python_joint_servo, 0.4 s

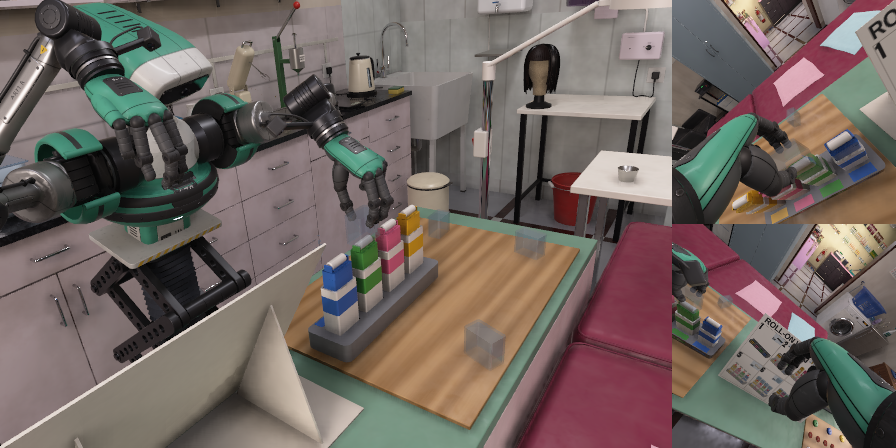R joints 113 57 -51 99 77 -107 35, 522 -281 359, 1 0 -100, 100 -1 1, 38, tips 15 20 125, 24 73 125, 6 73 126, -10 41 66, -21 39 59. L joints 116 13 -84 70 67 -81 57, 662 -14 217, 3 0 -100, -100 1 -3, 28, tips 14 -26 124, 23 -69 125, 6 -69 125, -10 -43 56, -22 -42 51. Torso joints 160. Base. Camera 1114 -637 546, -58 71 -40, 79 60 -9
right.servo_j([1.968, 0.992, -0.885, 1.732, 1.336, -1.865, 0.618])
right.gripper.move(0.038)
right.move_thumb(0.015, 0.020, 0.125)
right.move_index(0.024, 0.073, 0.125)
right.move_middle(0.006, 0.073, 0.126)
right.move_ring(-0.010, 0.041, 0.066)
right.move_little(-0.021, 0.039, 0.059)
left.servo_j([2.031, 0.232, -1.473, 1.223, 1.168, -1.406, 0.992])
left.gripper.move(0.028)
left.move_thumb(0.014, -0.026, 0.124)
left.move_index(0.023, -0.069, 0.125)
left.move_middle(0.006, -0.069, 0.125)
left.move_ring(-0.010, -0.043, 0.056)
left.move_little(-0.022, -0.042, 0.051)
torso.move(0.160)
base.move(0.000, 0.000, 0.000)

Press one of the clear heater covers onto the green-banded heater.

right.move_thumb(0.015, 0.021, 0.125)
right.move_little(-0.021, 0.039, 0.060)
left.servo_j([2.010, 0.241, -1.483, 1.245, 1.148, -1.396, 1.018])
left.gripper.move(0.013)
left.move_thumb(0.016, -0.053, 0.114)
left.move_index(0.022, -0.054, 0.121)
left.move_middle(0.005, -0.055, 0.120)
left.move_ring(-0.011, -0.043, 0.056)
